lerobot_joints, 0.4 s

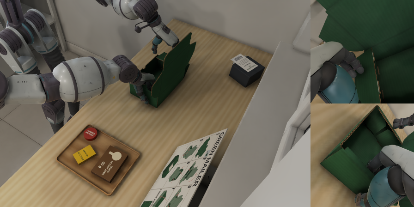R joints 60 38 -82 95 54 -43 -24, 642 -51 31, 28 -17 -94, 20 97 -11, 14, tips 22 44 153, 30 80 153, 6 78 153. L joints 26 26 -28 109 8 -88 34, 627 191 104, -8 12 -99, -99 -9 7, 85, tips 21 -5 153, 30 -110 155, 6 -110 154. Torso joints 564. Base. Camera 945 -738 928, -23 59 -78, 92 39 2
{"right_j1.pos": 60.1, "right_j2.pos": 37.8, "right_j3.pos": -82.1, "right_j4.pos": 94.6, "right_j5.pos": 54.1, "right_j6.pos": -42.6, "right_j7.pos": -24.5, "right_grip.pos": 12, "right_thumb_x.pos": 21.8, "right_thumb_y.pos": 44.1, "right_thumb_z.pos": 152.8, "right_index_x.pos": 30.2, "right_index_y.pos": 79.7, "right_index_z.pos": 153.5, "right_middle_x.pos": 5.7, "right_middle_y.pos": 77.9, "right_middle_z.pos": 153.3, "left_j1.pos": 25.7, "left_j2.pos": 26.1, "left_j3.pos": -28.5, "left_j4.pos": 108.8, "left_j5.pos": 7.7, "left_j6.pos": -87.6, "left_j7.pos": 34.2, "left_grip.pos": 71, "left_thumb_x.pos": 21.2, "left_thumb_y.pos": -4.9, "left_thumb_z.pos": 153.4, "left_index_x.pos": 30.0, "left_index_y.pos": -110.0, "left_index_z.pos": 154.8, "left_middle_x.pos": 5.6, "left_middle_y.pos": -110.3, "left_middle_z.pos": 154.3, "t1.pos": 564.4, "forward.pos": 0.0, "left.pos": 0.0, "turn_left.pos": 0.0}

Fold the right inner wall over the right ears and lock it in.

{"right_j1.pos": 45.7, "right_j2.pos": 40.0, "right_j3.pos": -72.7, "right_j4.pos": 101.4, "right_j5.pos": 11.4, "right_j6.pos": -33.8, "right_j7.pos": -13.5, "right_grip.pos": 11, "right_thumb_x.pos": 21.9, "right_thumb_y.pos": 43.5, "right_thumb_z.pos": 152.2, "right_index_x.pos": 30.2, "right_index_y.pos": 79.0, "right_index_z.pos": 153.4, "right_middle_x.pos": 5.7, "right_middle_y.pos": 75.9, "right_middle_z.pos": 152.3, "left_j1.pos": 26.7, "left_j2.pos": 25.5, "left_j3.pos": -28.9, "left_j4.pos": 106.3, "left_j5.pos": 9.3, "left_j6.pos": -89.5, "left_j7.pos": 33.0, "left_grip.pos": 72, "left_thumb_x.pos": 21.2, "left_thumb_y.pos": -4.7, "left_thumb_z.pos": 153.4, "left_index_x.pos": 32.2, "left_index_y.pos": -109.8, "left_index_z.pos": 155.6, "left_middle_x.pos": 5.6, "left_middle_y.pos": -110.5, "left_middle_z.pos": 154.3, "t1.pos": 562.7, "forward.pos": 0.0, "left.pos": 0.0, "turn_left.pos": 0.0}
